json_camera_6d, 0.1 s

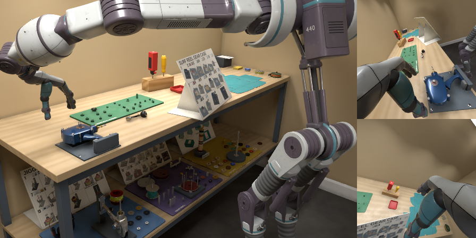R 164 -631 1653, -3 93 37, -43 -35 83, 119, tips 21 -14 152, 30 130 154, 6 130 155. L -453 -36 1278, 18 94 29, -44 34 -83, 105, tips 22 3 153, 30 -120 155, 6 -124 154. Base. Camera 584, 3 -93 -37
{"right": {"position": [0.164, -0.631, 1.653], "rotation": [-0.900, 0.134, -0.415, -0.435, -0.347, 0.831], "gripper": 0.119, "thumb": [0.021, -0.014, 0.152], "index": [0.030, 0.130, 0.154], "middle": [0.006, 0.130, 0.155]}, "left": {"position": [-0.453, -0.036, 1.278], "rotation": [0.882, -0.019, -0.471, -0.438, 0.340, -0.832], "gripper": 0.105, "thumb": [0.022, 0.003, 0.153], "index": [0.030, -0.120, 0.155], "middle": [0.006, -0.124, 0.154]}, "base": [0.000, 0.000, 0.000]}

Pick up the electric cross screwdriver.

{"right": {"position": [0.165, -0.631, 1.653], "rotation": [-0.900, 0.133, -0.415, -0.435, -0.347, 0.831], "gripper": 0.119, "thumb": [0.021, -0.014, 0.152], "index": [0.030, 0.130, 0.154], "middle": [0.006, 0.130, 0.155]}, "left": {"position": [-0.450, -0.066, 1.316], "rotation": [0.919, -0.031, -0.393, -0.358, 0.351, -0.865], "gripper": 0.086, "thumb": [0.022, -0.008, 0.153], "index": [0.030, -0.110, 0.154], "middle": [0.006, -0.113, 0.154]}, "base": [0.000, 0.000, 0.000]}
